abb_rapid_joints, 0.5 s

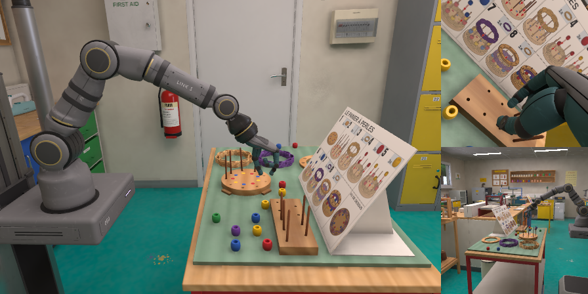R joints -5 28 0 92 -9 23 12, 605 52 153, 1 -1 -100, 100 0 1, 8, tips 13 25 104, 13 54 105, 5 37 62. Torso joints 531. Base. Camera 538 -707 495, -7 94 -33, 100 6 -3
MoveAbsJ [-5.1,28.4,0.1,91.6,-9.0,23.0,11.9], vmax, fine, tool0;
g_MoveTo 7.6;
Set_thumb [13.2,25.3,104.1];
Set_index [12.6,54.3,104.9];
Set_middle [5.3,36.6,62.0];
Set_torso [530.9];
Set_base [0.0,0.0,0.0];

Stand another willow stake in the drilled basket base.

MoveAbsJ [6.7,38.6,5.9,81.7,-4.2,22.6,-0.2], vmax, fine, tool0;
g_MoveTo 7.4;
Set_thumb [13.3,25.9,104.2];
Set_index [12.3,54.2,104.9];
Set_middle [5.3,36.7,62.2];
Set_base [0.0,-0.1,0.0];
